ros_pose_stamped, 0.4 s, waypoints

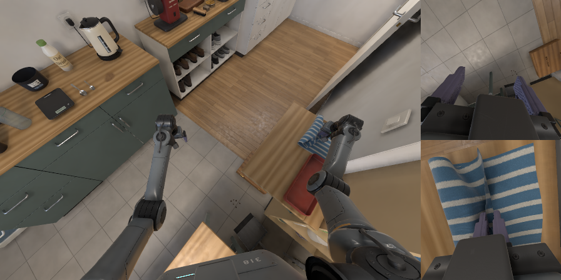R 454 -737 26, 17 -21 -96, -79 -61 0, 13. L 559 126 41, 0 0 -100, 0 -100 0, 94. Base. Camera 217 -10 787, 38 -7 -92, -18 -98 0
right_pose: {position: {x: 0.4543, y: -0.7372, z: 0.0257}, orientation: {x: 0.890, y: -0.435, z: 0.124, w: 0.059}}
right_gripper: {position: 0.0127}
left_pose: {position: {x: 0.5593, y: 0.1255, z: 0.0409}, orientation: {x: 1.000, y: 0.000, z: 0.000, w: 0.000}}
left_gripper: {position: 0.0940}
base: {forward: 0.0000, left: 0.0000, turn_left: 0.000}

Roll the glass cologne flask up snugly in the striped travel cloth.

right_pose: {position: {x: 0.4547, y: -0.7370, z: 0.0368}, orientation: {x: 0.889, y: -0.436, z: 0.125, w: 0.060}}
left_pose: {position: {x: 0.5592, y: 0.1257, z: 0.0411}, orientation: {x: 1.000, y: 0.000, z: 0.000, w: 0.000}}
